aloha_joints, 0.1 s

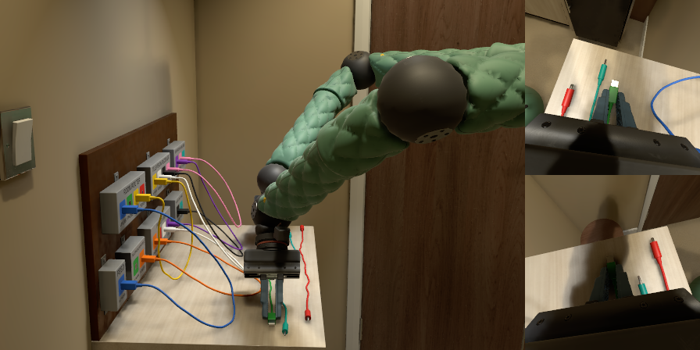R joints 93 38 -125 95 -110 89 -27, 787 -346 816, 0 -60 -80, -100 0 0, 14. L joints 90 28 -121 93 74 -93 160, 783 221 816, -1 60 -80, 100 1 0, 14. Torso joints 714. Base. Camera 759 1258 1300, 4 -98 -20, -100 -4 0
[1.578, 0.490, -2.115, 1.626, 1.290, -1.629, 2.792, 0.13, 1.618, 0.659, -2.177, 1.658, -1.925, 1.553, -0.468, 0.13, 0.714, 0.000, 0.000, 0.000]

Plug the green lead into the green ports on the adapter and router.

[1.585, 0.495, -2.111, 1.634, 1.292, -1.636, 2.792, 0.00, 1.626, 0.663, -2.174, 1.664, -1.919, 1.559, -0.471, 0.00, 0.714, 0.000, 0.000, 0.000]
